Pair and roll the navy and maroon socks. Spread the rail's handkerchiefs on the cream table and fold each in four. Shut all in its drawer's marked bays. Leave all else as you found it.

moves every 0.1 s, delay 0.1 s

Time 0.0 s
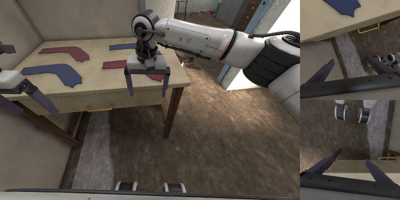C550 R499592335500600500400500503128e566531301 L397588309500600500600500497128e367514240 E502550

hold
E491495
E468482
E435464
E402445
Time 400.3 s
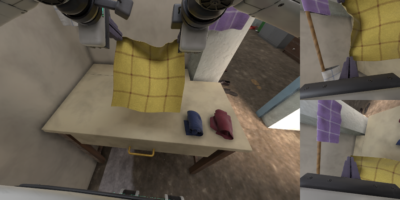C549 R528538349509559580494581441002e593520288 L475537355509560580493580441001e399523296 E506549

R506520506493500501500 L506519505493501501500
R504512504 L504511504
L501504501
hold
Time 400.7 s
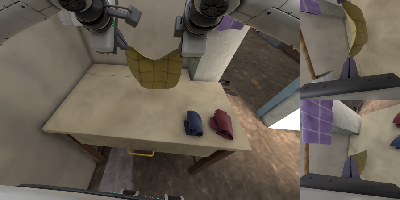C549 R530546351509567574493575434002e595524287 L478545357509567574492574434001e402525298 E506549

hold
hold
hold
L500499500
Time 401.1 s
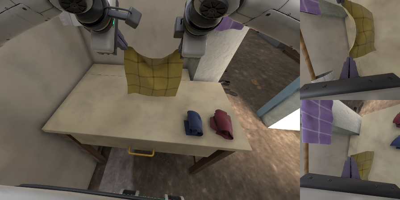C549 R530546351509566574493575434002e595524287 L478546357509567574492575434001e402525298 E506549

hold
hold
hold
hold
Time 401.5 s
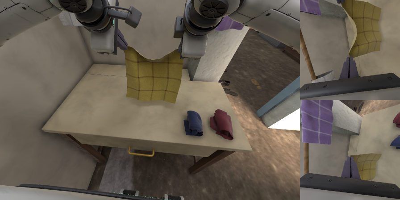C549 R530546351509566574493575434002e595524287 L478545357509566574492575434001e402525298 E506549

hold
hold
hold
hold
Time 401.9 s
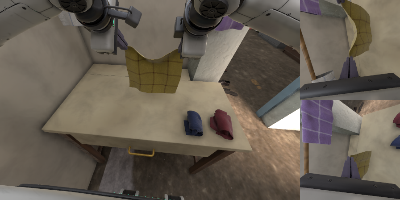C549 R530546351509566574493575434002e595524287 L478545357509566574492575434001e402525298 E506549

hold
hold
hold
hold
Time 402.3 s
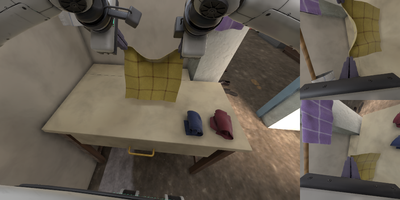C549 R530546351509566574493575434002e595524287 L478545357509566574492575434001e402525298 E506549

hold
hold
hold
hold
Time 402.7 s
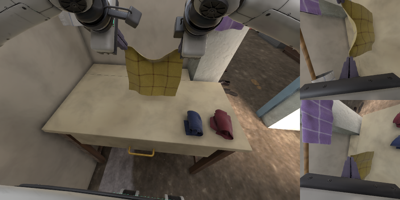C549 R530546351509566574493575434002e595524287 L478545357509566574492575434001e402525298 E506549

hold
hold
hold
hold
